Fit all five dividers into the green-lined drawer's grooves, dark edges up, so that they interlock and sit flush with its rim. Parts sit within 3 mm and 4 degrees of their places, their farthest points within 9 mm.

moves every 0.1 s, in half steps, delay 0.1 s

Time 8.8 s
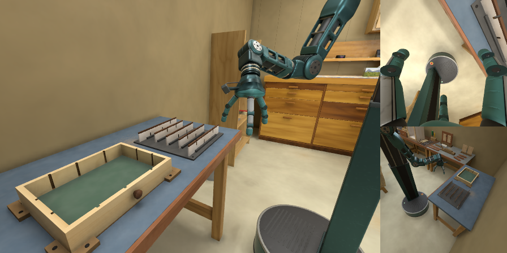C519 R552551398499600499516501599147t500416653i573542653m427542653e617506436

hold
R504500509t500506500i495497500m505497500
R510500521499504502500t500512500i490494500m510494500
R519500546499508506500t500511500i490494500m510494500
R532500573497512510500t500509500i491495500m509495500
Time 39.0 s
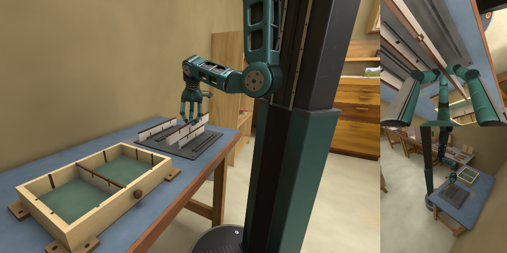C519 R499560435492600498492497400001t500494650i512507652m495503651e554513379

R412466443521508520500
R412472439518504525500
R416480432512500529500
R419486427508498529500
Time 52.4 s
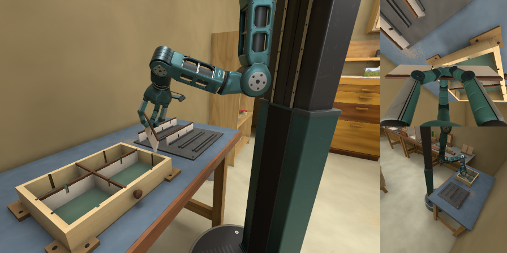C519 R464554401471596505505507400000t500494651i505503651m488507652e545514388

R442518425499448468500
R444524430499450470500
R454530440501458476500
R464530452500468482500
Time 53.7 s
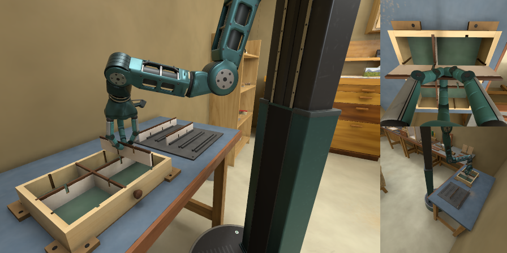C519 R450564382497600498550500413000t500494651i505503651m488507652e524512383

R500512500
R500514500
R500514500
R500512500
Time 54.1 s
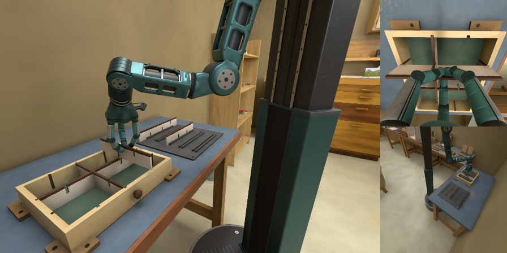C519 R450567382496600499550501413000t500494651i505503651m488507652e525512383

R500510500
hold
hold
hold
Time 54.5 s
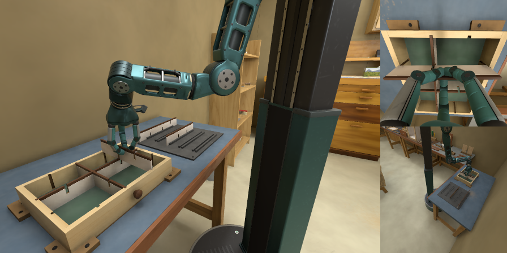C519 R450568382496600499550501413000t500494651i505503651m488507652e525512383

Rt500518487i476486479m526485480
Rt500497497i497498493m507496493
R500500500t500476501i522513501m483510500
R497496501t500470502i527516502m475515501
R500488500t500471503i532519503m473515502
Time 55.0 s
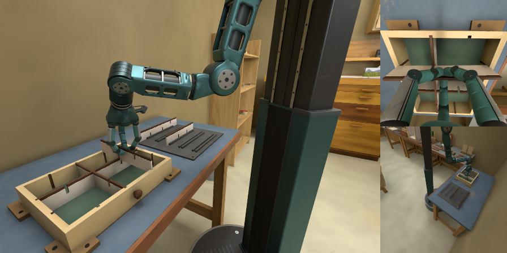C519 R450568382496600499550501413022t500480651i515508650m482511650e525512383

R500480500t500483501i518510501m486508501
R501474498498500499500i508504500
R496468495
R492470489496500500500
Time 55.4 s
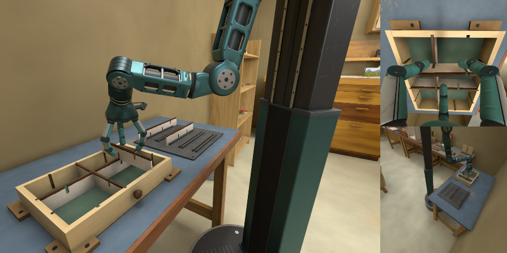C519 R450564382496600498550500413069t500457653i538522652m462522652e524512383

R489474483493500501500
R489482481493500501500
R487490482492502503500
R489502486
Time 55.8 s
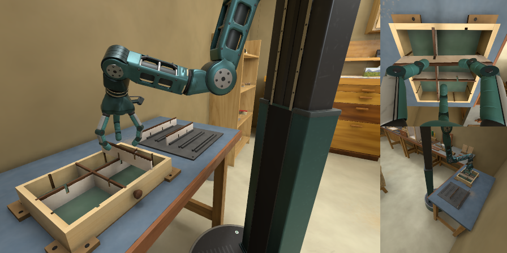C519 R448559378495600494550497413070t500457653i538522652m462522652e522512382

R494508490496500500500
R498510495
R498512499
R500516500
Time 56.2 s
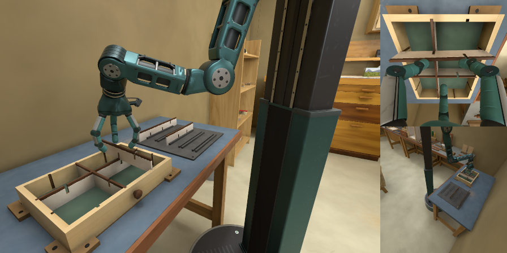C519 R446560376495599491549495413070t500457653i538522652m462522652e521511382

R500518500
R502522501
R502524501
R502524501
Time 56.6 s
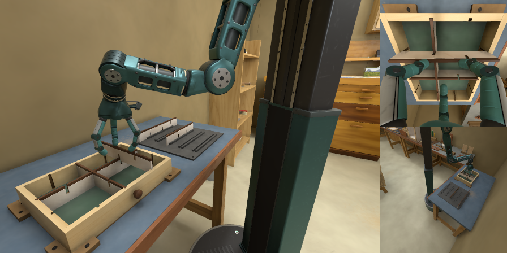C519 R446564376495599491549495413069t500457653i537521652m462522652e522511382

R500524500
R501524498
R501524498
R500524500
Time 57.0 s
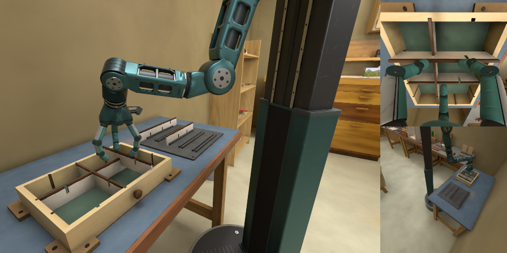C519 R446568376495599491549495413069t500457653i537521652m462522652e522511382

R500524500
R500522500i501501501
R500520500
R500518500
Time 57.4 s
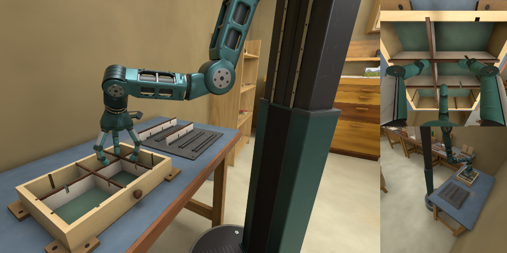C519 R446572376495599491549495413069t500457652i537521652m462522652e522511382

R500514500
R501516498
hold
Ri501501502
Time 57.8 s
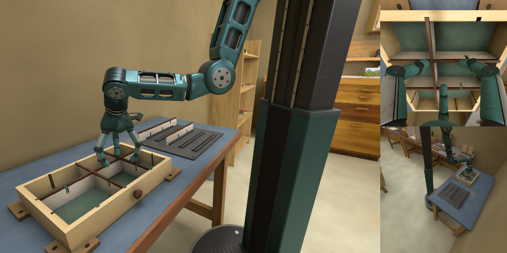C519 R446572376495600492549495413069t500457652i537521652m462522652e521511382

hold
R500512500
R500494500
R501474507500502504500i502501502
R500458534505506516500
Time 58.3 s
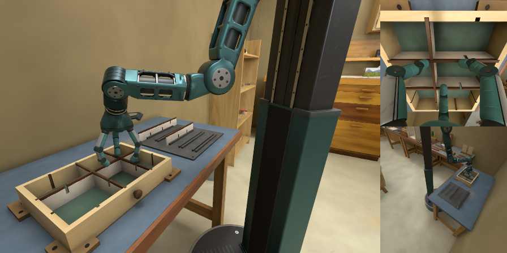C519 R446570377495600492549495413070t500457653i538522654m462522652e522512382

R506456566512512529500t500503500i496498499m502499500
R512468594515516537500t500509500i491495499m507496500
R513480610514518539500t500512500i488493499m510494500
R510492620513518536500t500512500i489493499m510494500
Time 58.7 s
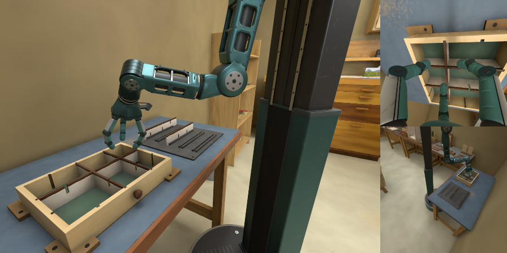C519 R447563395472596502539513409055t500465653i531518653m468519652e536514387

R508498621512520529500t500511500i490494500m510494500
R509502622510520521500t500505500i495497500m504498500
R509504622510520512500t500503500i496498500m504498500
R509506622507520504500t500503499i497498499m502499499
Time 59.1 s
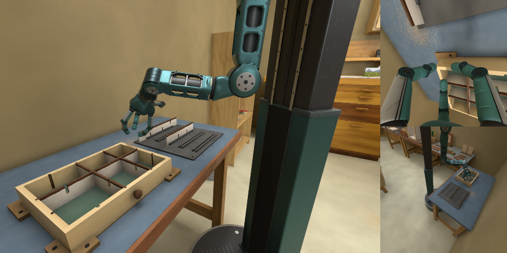C519 R449563420458590513523524406036t500474653i522513653m476514652e543514388

R507506623505522496500t500506498i493496497m507496498
R507510623498522486500t500501500i499500500m500500501
R507512623495522479500t500498501m501500501
R508514624489520474500
